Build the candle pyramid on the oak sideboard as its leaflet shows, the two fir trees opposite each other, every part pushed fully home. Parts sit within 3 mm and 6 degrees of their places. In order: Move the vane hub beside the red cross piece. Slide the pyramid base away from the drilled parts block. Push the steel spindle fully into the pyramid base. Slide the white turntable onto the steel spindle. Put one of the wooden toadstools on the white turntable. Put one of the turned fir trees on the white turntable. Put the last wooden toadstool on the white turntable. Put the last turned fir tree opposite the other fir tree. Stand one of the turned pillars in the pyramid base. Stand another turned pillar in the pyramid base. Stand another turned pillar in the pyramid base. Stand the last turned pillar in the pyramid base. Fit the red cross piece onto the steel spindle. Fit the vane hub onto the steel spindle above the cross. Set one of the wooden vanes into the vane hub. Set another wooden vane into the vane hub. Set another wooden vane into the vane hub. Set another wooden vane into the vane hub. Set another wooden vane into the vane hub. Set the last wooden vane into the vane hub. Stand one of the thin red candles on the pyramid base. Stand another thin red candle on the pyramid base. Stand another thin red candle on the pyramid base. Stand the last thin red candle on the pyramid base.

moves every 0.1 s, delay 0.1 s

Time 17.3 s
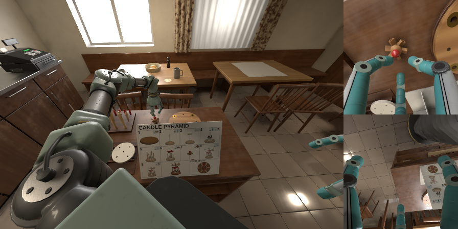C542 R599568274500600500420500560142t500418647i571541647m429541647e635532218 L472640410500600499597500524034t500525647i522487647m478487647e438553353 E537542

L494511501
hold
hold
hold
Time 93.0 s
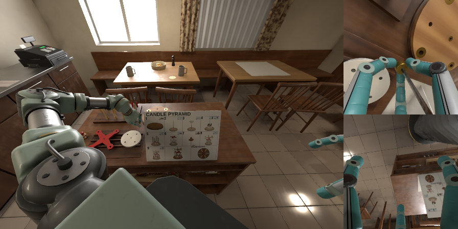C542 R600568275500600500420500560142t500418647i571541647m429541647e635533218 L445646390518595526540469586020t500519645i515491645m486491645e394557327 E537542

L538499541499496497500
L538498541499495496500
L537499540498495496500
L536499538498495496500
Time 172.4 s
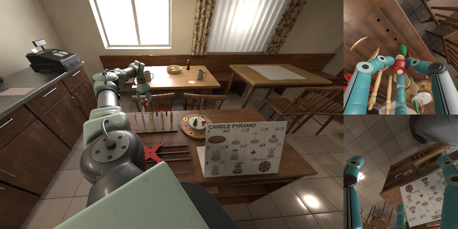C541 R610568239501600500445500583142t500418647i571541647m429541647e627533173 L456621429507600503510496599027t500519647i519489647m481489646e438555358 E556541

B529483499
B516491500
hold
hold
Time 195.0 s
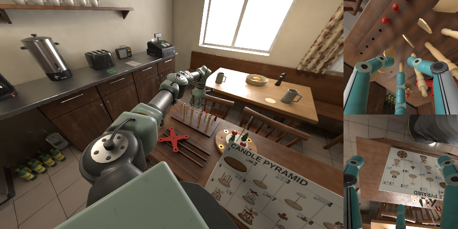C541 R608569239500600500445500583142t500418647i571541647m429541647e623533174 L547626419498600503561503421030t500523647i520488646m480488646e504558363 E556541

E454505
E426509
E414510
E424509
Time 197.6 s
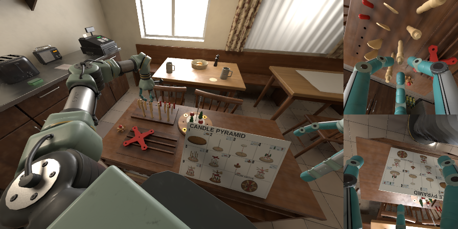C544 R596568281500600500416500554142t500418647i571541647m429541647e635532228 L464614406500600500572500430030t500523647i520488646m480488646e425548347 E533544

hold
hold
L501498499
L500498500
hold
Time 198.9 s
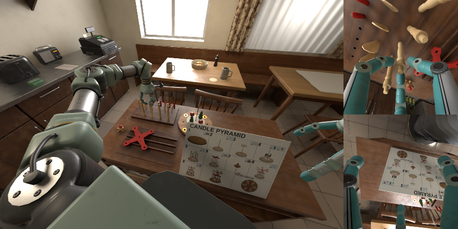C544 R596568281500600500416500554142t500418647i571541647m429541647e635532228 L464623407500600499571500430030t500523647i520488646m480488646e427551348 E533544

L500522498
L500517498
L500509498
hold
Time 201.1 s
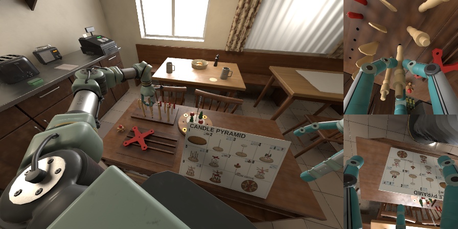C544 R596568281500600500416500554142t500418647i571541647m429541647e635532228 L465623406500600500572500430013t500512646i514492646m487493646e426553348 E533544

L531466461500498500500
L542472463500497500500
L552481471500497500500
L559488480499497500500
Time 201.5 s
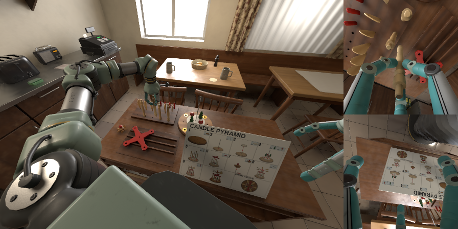C544 R596568281500600500416500554142t500418647i571541647m429541647e635532228 L476612394500600500574500432013t500512646i514492646m487493646e423547347 E533544

L563497489499497500500
L564503495499497500500
L564510500500497500500
L562513504500497499500i486507493m514506493
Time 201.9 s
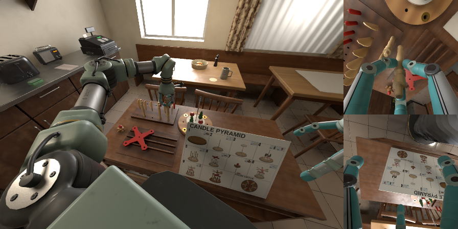C544 R596568281500600500416500554142t500418647i571541647m429541647e635532228 L498612390500600499576500435013t500512646i514492646m487493646e437546351 E533544

L559518508500497499500
L554521510501497499500
L542524508
L527523505501499500500
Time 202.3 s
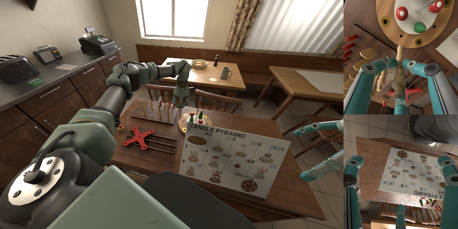C544 R596568281500600500416500554142t500418647i571541647m429541647e635532228 L519619393500600499579499438013t500512646i514492646m487492647e458551354 E533544

L512516502
hold
L500500499
hold
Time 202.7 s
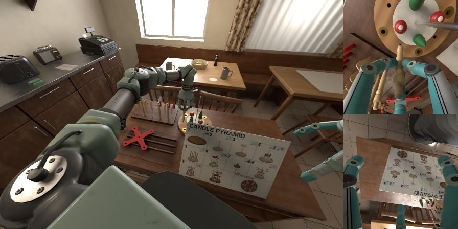C544 R596568281500600500416500554142t500418647i571541647m429541647e635532228 L524624394500600499579499438013t500512646i514492646m487492647e467555353 E533544

hold
hold
hold
L498499499
hold
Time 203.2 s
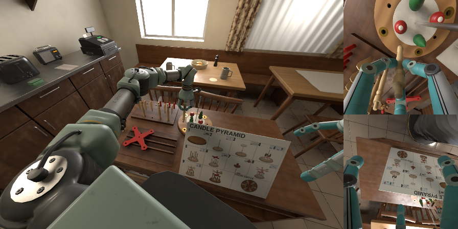C544 R596568281500600500416500554142t500418647i571541647m429541647e635532228 L524624394500600499579499438013t500512646i514492646m487492647e467555353 E533544

hold
hold
hold
L499500497
L499501496501500501500
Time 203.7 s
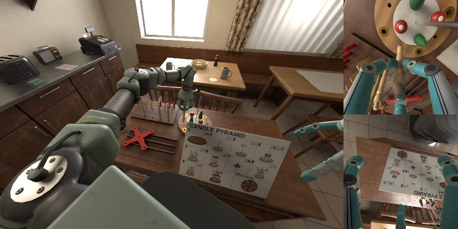C544 R596568281500600500416500554142t500418647i571541647m429541647e635532228 L524625394500600499579499438013t500512646i514492646m487492647e467555353 E533544

L499503496
L499504498501500501500
L499505498
L500505499
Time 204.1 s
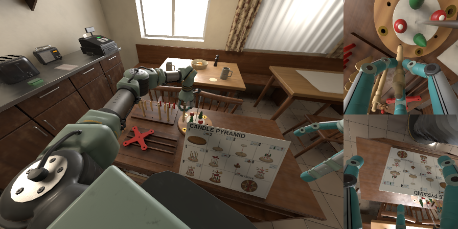C544 R596568281500600500416500554142t500418647i571541647m429541647e635532228 L524626394499600500579501438013t500512646i514492646m487492647e466555353 E533544

L500504499
L499503499
L499502498
hold
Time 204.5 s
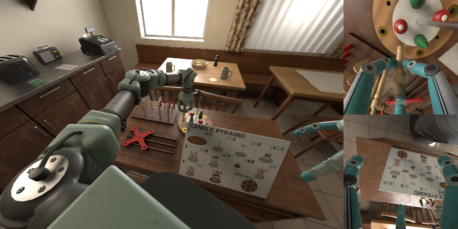C544 R596568281500600500416500554142t500418647i571541647m429541647e635532228 L524628394499600500579501438013t500512646i514492646m487492647e467557353 E533544

hold
hold
L499500499
L499502499
L499504499
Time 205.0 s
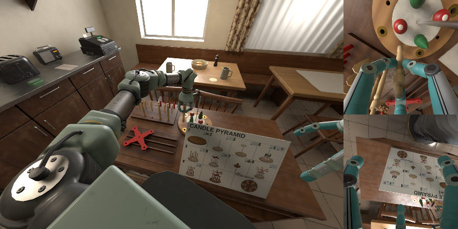C544 R596568281500600500416500554142t500418647i571541647m429541647e635532228 L524629394499600500579501438013t500512646i514492646m487492647e467557353 E533544

L499505498
L499504498
L499503498t500493497i489505495m510505495
Lt500498499i496502498m504502498
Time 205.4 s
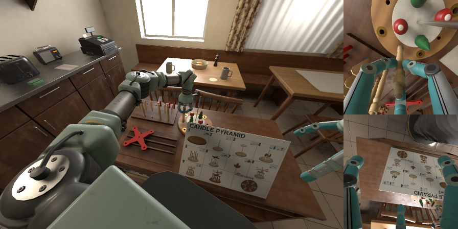C544 R596568281500600500416500554142t500418647i571541647m429541647e635532228 L524631394499600500579501439013t500512646i514492646m487492647e467558353 E533544

Lt500501500i501500500m499500500
Lt500502500i502499500m498499500
Lt500503500i503498500m497498500
Lt500504500i503498500m497498500
Lt500507500i505497500m495497500
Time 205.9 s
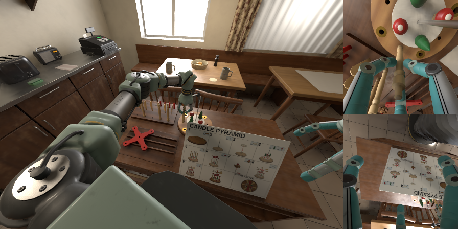C544 R596568281500600500416500554142t500418647i571541647m429541647e635532228 L524631394499600500579501438018t500515646i516491647m485491647e467559353 E533544

Lt500506500i503498500
hold
Lt500502500
hold
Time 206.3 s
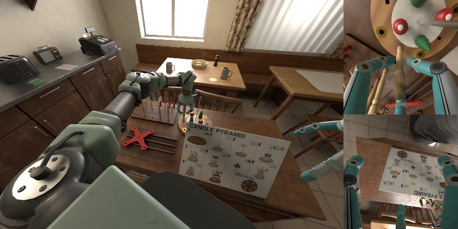C544 R596568281500600500416500554142t500418647i571541647m429541647e635532228 L524631394499600500579501438029t500522646i520489647m480489647e467559353 E533544

hold
L499488499
L499478499
L499468499
L497465498t500501500
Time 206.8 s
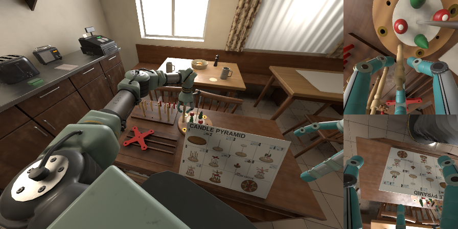C544 R596568281500600500416500554142t500418647i571541647m429541647e635532228 L523627394499600500579501438030t500522646i520489647m480488647e467557353 E533544

L491461499500498500500
L481460500500497500500
L465467502500497499500
L451479504499497499500
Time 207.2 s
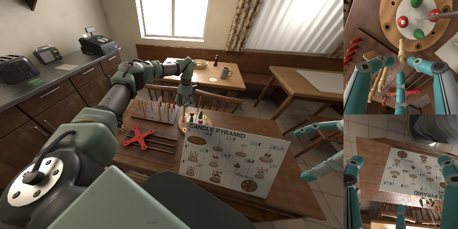C544 R596568281500600500416500554142t500418647i571541647m429541647e635532228 L520614394499600501580501440030t500523646i520489647m480488647e463549353 E533544

L442491508499497499500
L443498510499497500500
L455506509
L471510507
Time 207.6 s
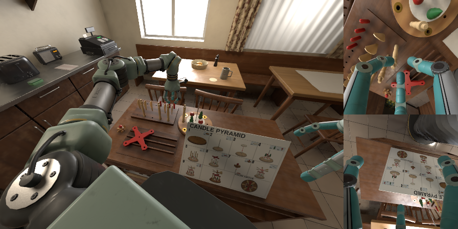C544 R596568281500600500416500554142t500418647i571541647m429541647e635532228 L501611398500600500582500443030t500523646i520489647m480488647e448546353 E533544

L486509503
hold
hold
L500499498
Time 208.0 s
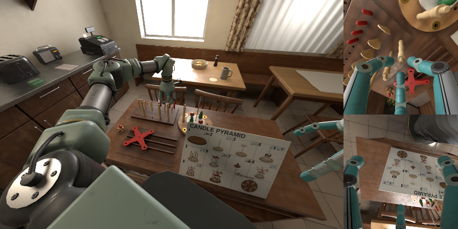C544 R596568281500600500416500554142t500418647i571541647m429541647e635532228 L495614399500600499582500443030t500523646i520489647m480488647e443547352 E533544

hold
L500500498
L500507498
L501516497500499500500
L501524497
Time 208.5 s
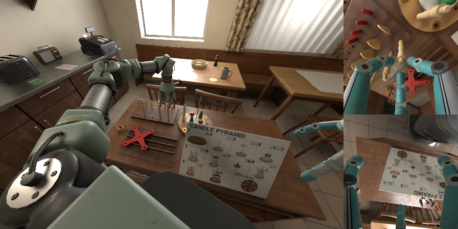C544 R596568281500600500416500554142t500418647i571541647m429541647e635532228 L495615399500600500582500443030t500523646i520489647m480488647e443548352 E533544

L501528498
L500529498
L499528498
L499523498
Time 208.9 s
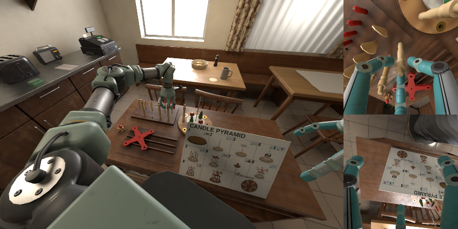C544 R596568281500600500416500554142t500418647i571541647m429541647e635532228 L496624399500600499583500444030t500523646i520489647m480488647e443553352 E533544

L499517498
L500509498
hold
hold
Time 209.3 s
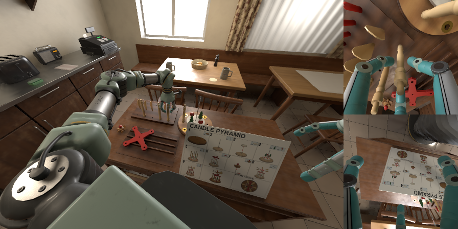C544 R596568281500600500416500554142t500418647i571541647m429541647e635532228 L496632399500600499583500444030t500523646i520489647m480488647e444557352 E533544

Lt500496500i496502500m504502500
Lt500489500i490506500m510506500
Lt500489500
Lt500497499i495503498m505503498
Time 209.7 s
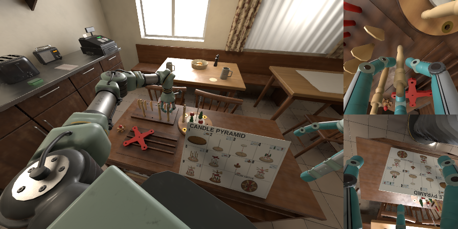C544 R596568281500600500416500554142t500418647i571541647m429541647e635532228 L496632399500600499583500444018t500517647i515492647m485491647e444557352 E533544

Lt500495497i491505495m509505495
Lt500491494i487508491m514508491
Lt500490495
Li487506493
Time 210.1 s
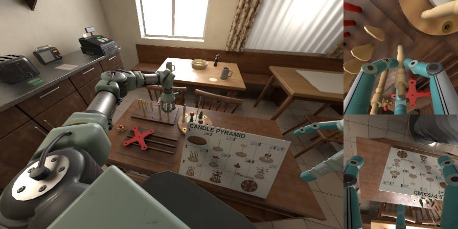C544 R596568281500600500416500554142t500418647i571541647m429541647e635532228 L496632399500600499583500444013t500515645i512494646m488493646e444557352 E533544

Lm512507493
hold
hold
L500492499
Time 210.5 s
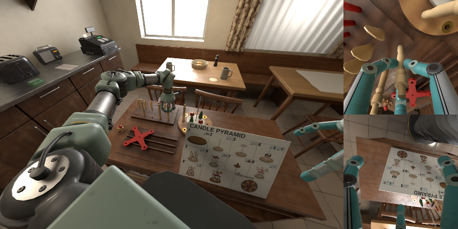C544 R596568281500600500416500554142t500418647i571541647m429541647e635532228 L496632399500600499583500444012t500515645i512493646m488493646e444557352 E533544

L500486499
L501477498
L503472494
L516472483
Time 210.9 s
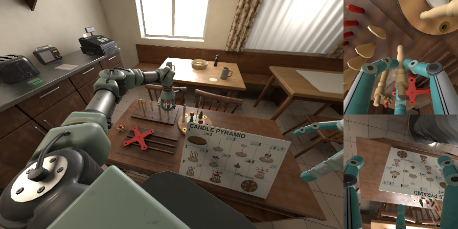C544 R596568281500600500416500554142t500418647i571541647m429541647e635532228 L496627398500600500583500444012t500515645i512493646m488493646e444555352 E533544

L529476472500501500500
L540482462500502500500e515496502
L543485458500502500500
L544490457500502500500
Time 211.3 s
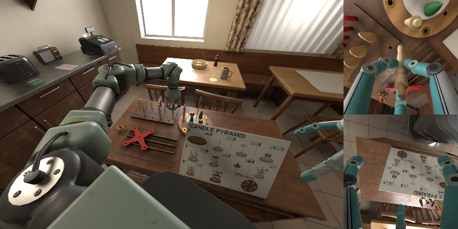C544 R596568281500600500416500554142t500418647i571541647m429541647e635532228 L506619389500600500582500443012t500515645i512493646m488493646e445551353 E533544

L545493459500502500500
L549498464500502500500
L552503470499502499500
L555507476499502499500
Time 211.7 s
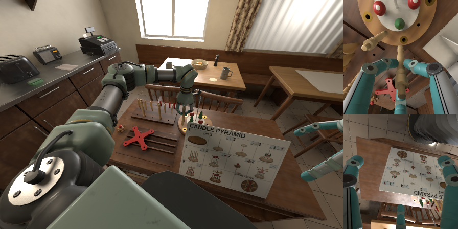C544 R596568281500600500416500554142t500418647i571541647m429541647e635532228 L523618376500600500581500441012t500515645i512493646m488493646e454550354 E533544

L553510483
L542513488500502500500
L528515493
L513511496i488507494
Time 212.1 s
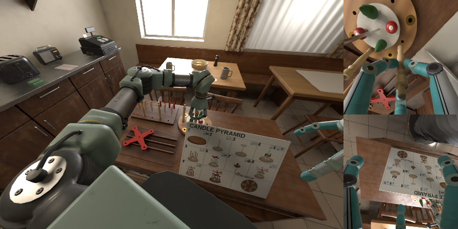C544 R596568281500600500416500554142t500418647i571541647m429541647e634532228 L540622370500600499579499439012t500515645i512493646m488493646e470553353 E533544

L504505498
hold
hold
hold
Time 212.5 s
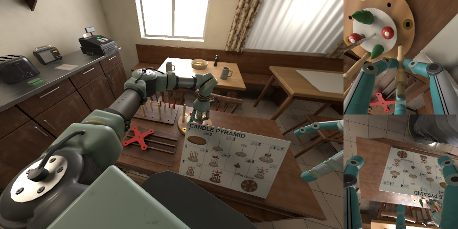C544 R596568281500600500416500554142t500418647i571541647m429541647e635532228 L542624369500600499579499439012t500515645i512494646m488493646e474555352 E533544

L499500500
L499501500
L498503500
L498504499
L498505499
